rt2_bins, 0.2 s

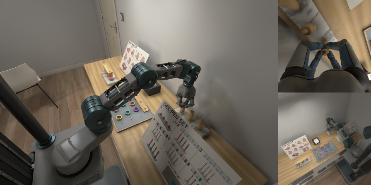R 738 64 107, 0 0 -100, -15 99 0, 21, tips 0 -19 156, 20 0 157, 0 21 156, -20 0 156. Base. Camera 218 -404 757, 31 71 -64, 89 -44 -5

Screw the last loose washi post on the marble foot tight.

0 128 128 128 128 128 37 245 128 128 129 128 128 128 128 128 128 128 128 128 128 128 128
